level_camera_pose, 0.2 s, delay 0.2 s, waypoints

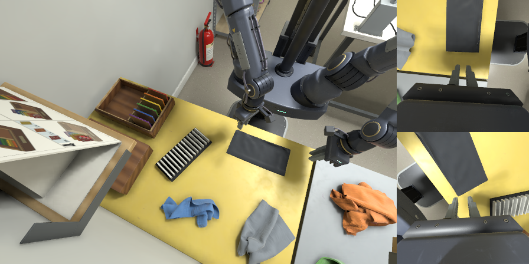R 156 695 352, -6 99 -10, -76 -11 -65, 23. L 405 689 210, -32 95 2, 43 13 89, 14. Base. Camera 801, -4 91 42, 100 4 0
R539674338494599490424489435023 L601672302468595502543513589014 B500500500

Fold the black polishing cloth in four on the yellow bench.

R539670335498600497411497455027 L603669293478597505543505590014 B500501500
